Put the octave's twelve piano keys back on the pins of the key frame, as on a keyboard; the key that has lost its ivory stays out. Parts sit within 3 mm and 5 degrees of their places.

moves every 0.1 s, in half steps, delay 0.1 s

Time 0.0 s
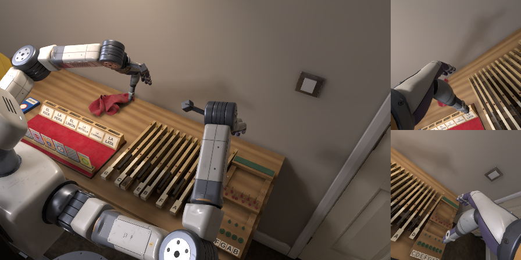C545 R530668412500600500547500588096t515488623i521606624m504606625r487607622l472604602e503652316 L458675483500600500453500412096t515512623i521394624m504394625r487393622l472396602e368650481

hold
B500496500
B500484500
B500469500
B500456500
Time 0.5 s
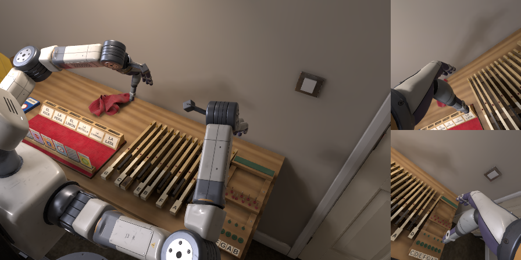C545 R532668411501600500547500588096t515488623i521606624m504606625r487607622l472604602e505652315 L460675482501600500453500412096t515512623i521394624m504394625r487393622l472396602e370650480

B500447500
B500441500
B500442501
B500448501
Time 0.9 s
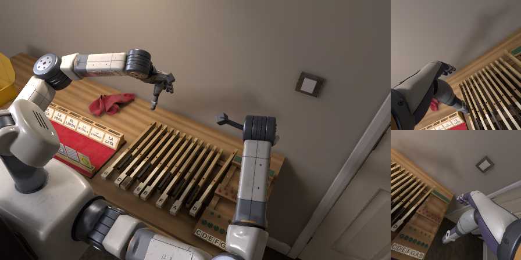C545 R554669399500600500547500588096t515488623i521606624m504606625r487607622l472604602e524652304 L482675470500600500453500412096t515512623i521394624m504394625r487393622l472396602e389651470

B500457500
B500469500
B500484500
hold
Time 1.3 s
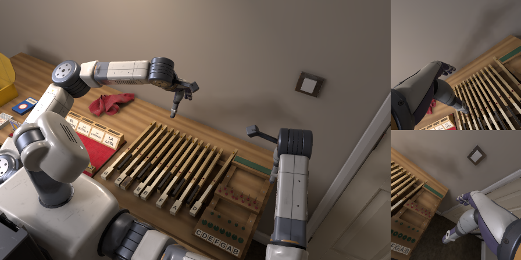C545 R570669391500600500547500588096t515488623i521606624m504606625r487607622l472604602e542652295 L498675462499600500453500412096t515512623i521394624m504394625r487393622l472396602e406650460

hold
hold
hold
hold
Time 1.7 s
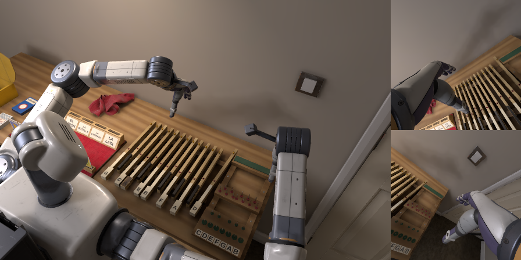C545 R568668392500600500547500588096t515488623i521606624m504606625r487607622l472604602e542652295 L496675463500600500453500412096t515512623i521394624m504394625r487393622l472396602e407650460

hold
hold
hold
hold
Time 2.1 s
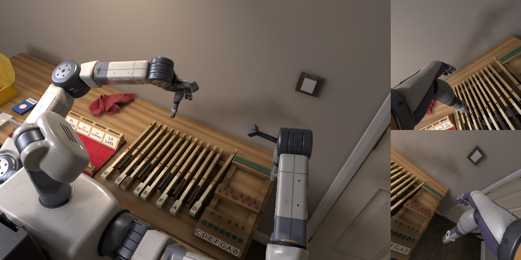C545 R569668391500600500547500588096t515488623i521606624m504606625r487607622l472604602e542652295 L497675462500600500453500412096t515512623i521394624m504394625r487393622l472396602e407650460

hold
hold
Ri499500500m500491500r500498500
Ri497500500m500470494r500475500l501490505
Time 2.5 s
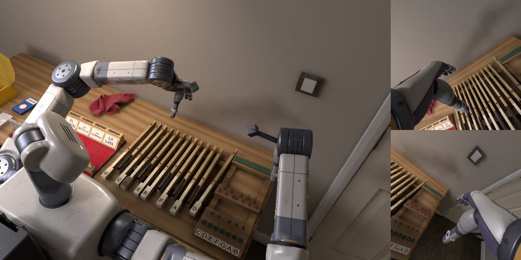C545 R569669391500600500547500588096t515488623i521606624m504606625r487607622l472604602e542652295 L497675462500600500453500412096t515512623i521394624m504394625r487393622l472396602e407650460

Ri495500500m501448474r501445484l504460505
Ri495500500m502450454r502442458l507438483
Rm502472458r502464448l506450456
Rr501489463l503478457
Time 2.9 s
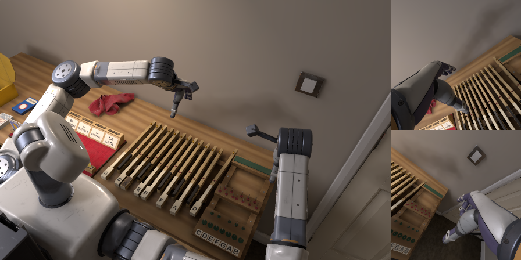C545 R569668391500600500547500588073t515488623i516605624m505547589r489544592l478548597e542652295 L497675462500600500453500412096t515512623i521394624m504394625r487393622l472396602e407650460

Rr501499485l500498475
Rr501500496l500500494
Rr500500499l501500498
Rl501500498
hold
R504506496500498502500
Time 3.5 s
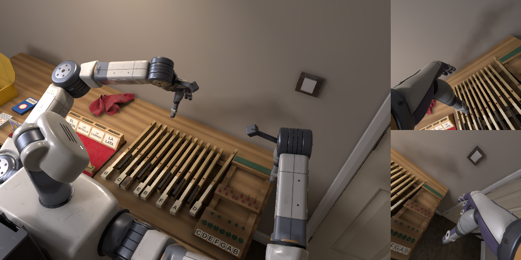C545 R569668391500600500547500588072t515488623i515605624m506544575r490540566l479538561e542652295 L497675462500600500453500412096t515512623i521394624m504394625r487393622l472396602e407650460

R511516491500496504500l500501499
R520530484501492506500e509534491
R526542481501488508500e511544489
R528556481501482510500e515556492
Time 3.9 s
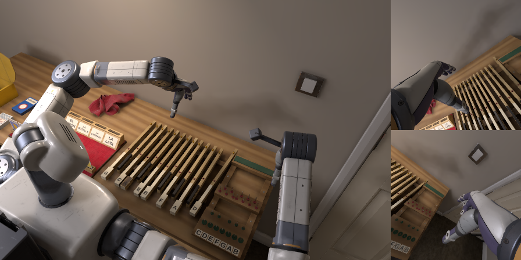C545 R571671389498600500545501589072t515488623i515605624m506544575r490540566l479539560e544656294 L497675462500600500453500412096t515512623i521394624m504394625r487393622l472396602e407651460

R525570487501476512500e522572500
R520582496502470514500e525580509
R509592511504462514500e528588521
R497596530503454512500
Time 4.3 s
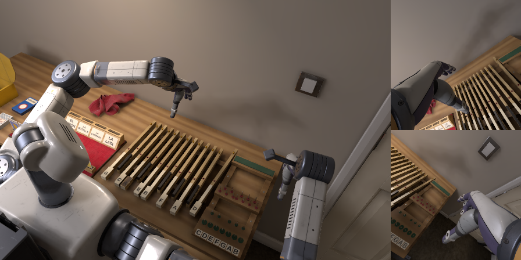C545 R575684387490599501530503595072t515488623i515605624m506544575r490540566l479539559e548670294 L497675462500600500453500412096t515512623i521394624m504394625r487393622l472396602e407650460

R483594550505448509500e532586553 Le498500500
R469592568507442507500e532578567
R453580584508436503500e529566581
R442570593508434499500e527556594
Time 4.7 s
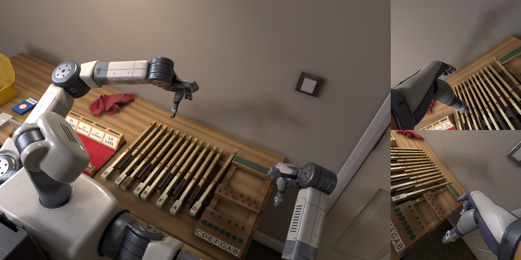C545 R572703396482598499495500600072t515488623i515605624m506544575r490540566l479539559e554687304 L497675462500600500453500412096t515512623i521394624m504394625r487393622l472396602e407650460

R434554598509432495500e523538602
R428540597511434493500e517526601
R427528589511438489500e513510599
R430520580509442487500e506502592
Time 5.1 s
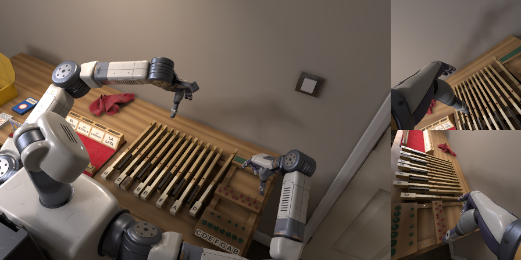C545 R560715414485599498451495587072t515488623i515605624m506544575r490540566l479539559e558696323 L497675462500600500453500412096t515512623i521394624m504394625r487393622l472396602e407651460

R437512569509448487500e503494584
R446508556507456489500e500490570
R458504543505466491500e500484552
R469500530503476494500e498488538
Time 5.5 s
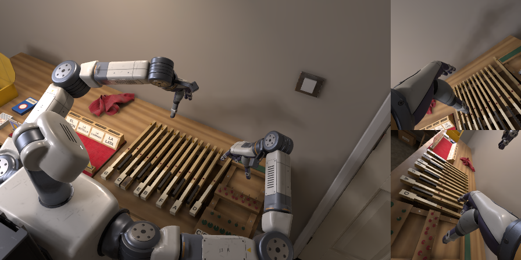C545 R547718429495600500422496563072t515488623i515605624m506544575r490540566l479539559e559695340 L497675462500600500453500412096t515512623i521394624m504394625r487393622l472396602e407650460

R482498518504486496500e498494522
R493498507502494498500e499496510
hold
hold
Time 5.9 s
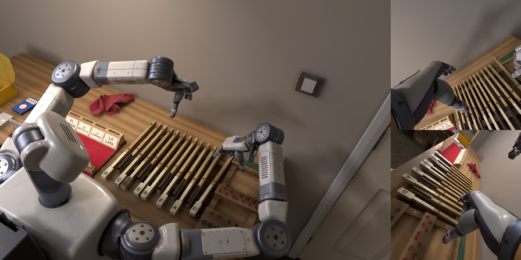C545 R543718433498600501415498553072t515488623i515605624m506544575r490540566l479539559e559693346 L497675462500600500453500412096t515512623i521394624m504394625r487393622l472396602e407650460

R500500500500500500500
hold
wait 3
R498506502t500506502i500488502 L472500505
R497512506t500512501i500483498 L443500510
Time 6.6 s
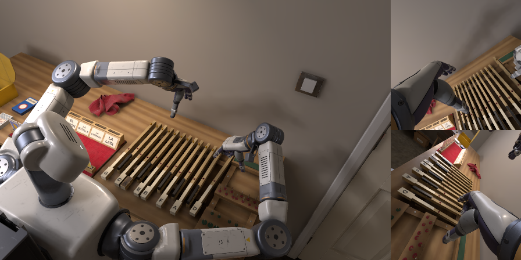C545 R543718433498600501415498553071t515488623i515605624m506544575r490540566l479539559e559693346 L497675462500600500453500412096t515512623i521394624m504394625r487393622l472396602e407650460

R491520511t500511501i500485496 L411500516
R490522515t500510499i500487486 L393500518
R490526515t500509494i501488485 L385500519e392510526
R492526515t500511488i502490489 L385500519
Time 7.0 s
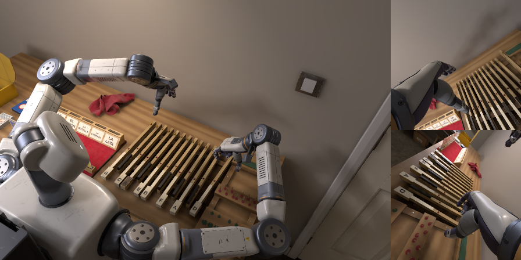C545 R542722435498600501415498553045t515502624i515581615m506544575r490540566l479539559e559695347 L479675465500600500453500412096t515512623i521394624m504394625r487393622l472396602e393652465

R492528515t501511484i502490496 L385498519
R492526515t501511487i502489499 L386498521
R492528515t501512493i501488500 L386500521
R491528513t501510498i500495500 L386500521e388522492
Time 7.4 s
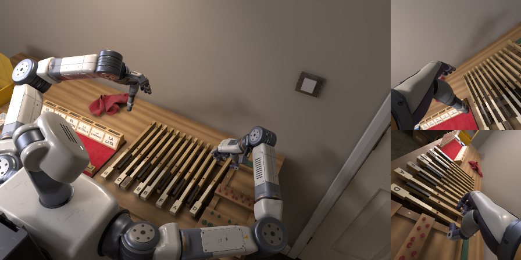C545 R540727438498600501415498553023t517517607i518568608m506544575r490540566l479539559e558697349 L456675469500600500453500412096t515512623i521394624m504394625r487393622l472396602e371656468

R493528511t501510500i500496500 L385500519e388522484
R493528511t500507500 L385500519e391526478
R495530509t500506500i500499500 L385500519e392532472
R495532507t500501498i501494497m500500498r500500499l500500499 L386500521e397532463
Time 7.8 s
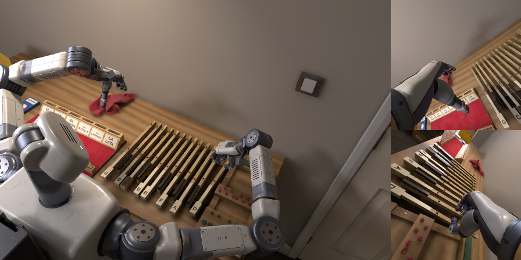C545 R538733441498600501415498553009t517529607i518562608m506544575r490540566l479539559e557699351 L433675472500600500453500412096t515512623i521394624m504394625r487393622l472396602e349661466

R496530504t500499500i500499500m500500499r500500499l500499500 L388500521e401534457
R498530504t500501499i500497499 L387498519e402534449
R500530502t501511496i501491496m500500498r500500498l500500498 L385500519
R500528500t500502500i500499500m500500501r500500501l501500500 L387500519
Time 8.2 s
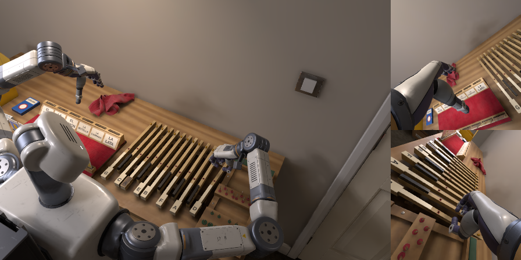C545 R538739442498600501415498553005t517531606i518559607m506544573r490540565l478539559e557702351 L410675476500600500453500412096t515512623i521394624m504394625r487393622l472396602e328668457

R500520500i499505502r500500501 L403500517
R500514500l500500501 L423500513
R500508500 L457500509
L484500504
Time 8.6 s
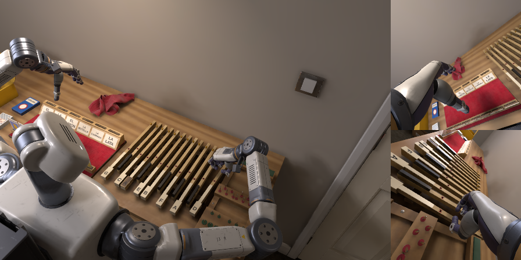C545 R538743442498600501415498553005t517532606i518561608m506544574r490540566l479539559e556703351 L392675479500600500453500412096t515512623i521394624m504394625r487393622l472396602e314674446

hold
hold
L500500500
hold
R500506502
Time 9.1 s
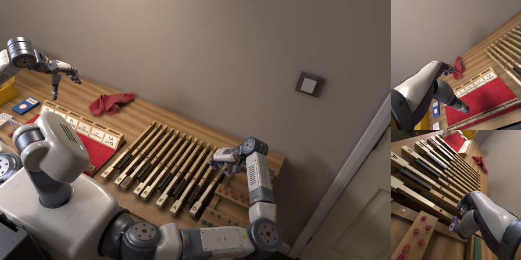C545 R538743442498600501415498553005t517532606i518562608m506544574r490540566l478539559e556704351 L391675479500600500453500412096t515512623i521394624m504394625r487393622l472396602e313675445

R500514502
R500528502e500500498
R500534502e498506500
R502528502
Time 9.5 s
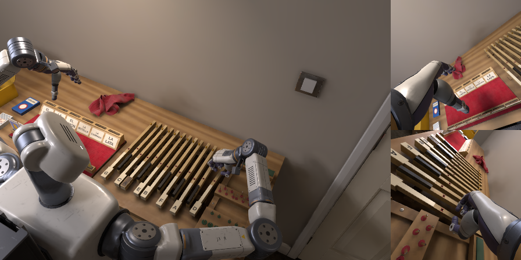C545 R538747442498600501415498553005t517532606i518562608m506544574r490540566l478539559e556704351 L391675479500600500453500412096t515512623i521394624m504394625r487393622l472396602e313675445

R500518502
R500510500
R500508500
hold
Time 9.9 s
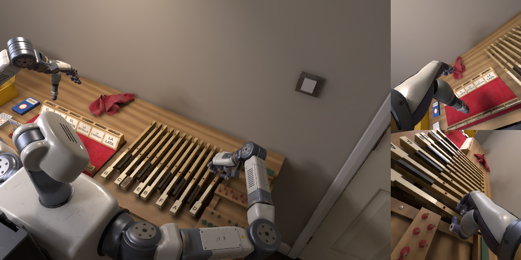C545 R538750442498600501415498553005t517532606i518562608m506544574r490540566l478539559e556705351 L391675479500600500453500412096t515512623i521394624m504394625r487393622l472396602e313675445

R500502500
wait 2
Rt500505500i500495500
hold
Ri500495500
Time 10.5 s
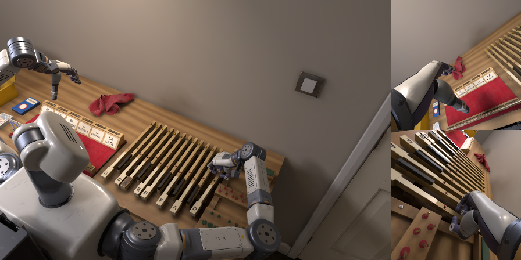C545 R538751442498600501415498553004t517533606i518561608m506544574r490540566l478539559e556706351 L391675479500600500453500412096t515512623i521394624m504394625r487393622l472396602e313675445

Rt500498500i500499499
Rt501499499i501498498m500500498r500500499l501500499
Rt501500499m500500497r500500497l501501498
R500498500i500498499m500500497
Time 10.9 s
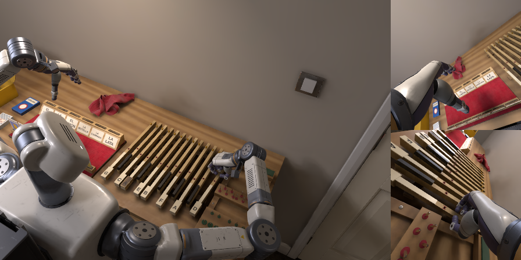C545 R538751442498600501415498553001t517534606i518558607m506544574r490540566l478539559e556706351 L391675479500600500453500412096t515512623i521394624m504394625r487393622l472396602e313675445

R500496500i500498500m500500497r500500497l500500498
R500484500t500502499m500500497r500501498l500500498
R500464500r500501498
R500446500
